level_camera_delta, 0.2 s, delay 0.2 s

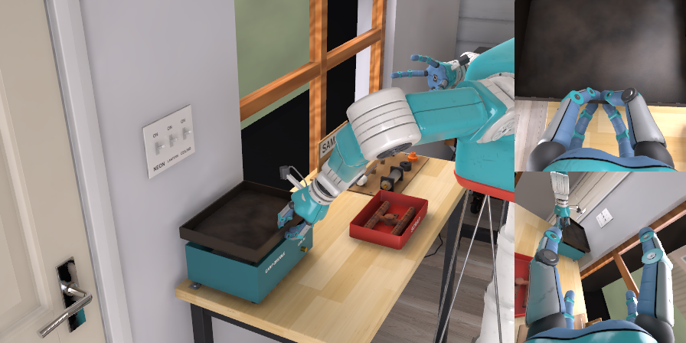R 385 475 1515, -88 7 -46, -47 -9 88, 126, tips 0 -73 123, 72 0 123, 0 72 123, -72 0 123. L 41 691 1170, -54 80 27, -15 -41 90, 9, tips 0 9 120, 6 0 121, 0 -14 122, -14 0 122. Base. Camera 824, -2 42 91, 100 4 0

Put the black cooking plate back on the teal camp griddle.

R501500500500500500500 L503506500501500501491t500478484i463496461m500542443r542497447 B500500500
